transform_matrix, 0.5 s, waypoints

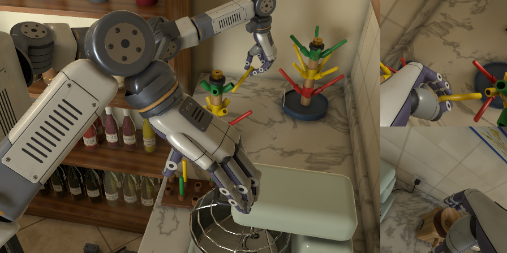R 619 -87 555, 0 0 -100, 100 0 0, 96, tips 15 -12 123, 21 106 124, 4 106 125, -13 107 122, -28 104 102. L 502 691 266, -50 2 -87, -87 2 50, 6, tips 15 -36 124, 24 -56 126, 6 -57 125, -10 -43 56, -22 -42 51. Base. Camera 740 -461 969, -28 72 -63, 93 36 -1
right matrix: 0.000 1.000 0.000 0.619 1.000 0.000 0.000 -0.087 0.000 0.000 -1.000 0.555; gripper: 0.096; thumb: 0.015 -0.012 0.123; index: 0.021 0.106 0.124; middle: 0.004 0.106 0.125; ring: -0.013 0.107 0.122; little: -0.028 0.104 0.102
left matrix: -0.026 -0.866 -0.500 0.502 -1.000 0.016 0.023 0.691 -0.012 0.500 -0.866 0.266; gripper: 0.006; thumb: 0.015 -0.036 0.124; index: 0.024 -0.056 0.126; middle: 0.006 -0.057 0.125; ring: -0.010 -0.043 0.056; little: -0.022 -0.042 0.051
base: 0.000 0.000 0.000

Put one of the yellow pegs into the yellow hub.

left matrix: -0.020 -0.863 -0.505 0.499 -1.000 0.011 0.019 0.693 -0.011 0.506 -0.863 0.260; gripper: 0.000; thumb: 0.017 -0.048 0.120; index: 0.022 -0.050 0.123; middle: 0.006 -0.052 0.122; ring: -0.010 -0.044 0.055
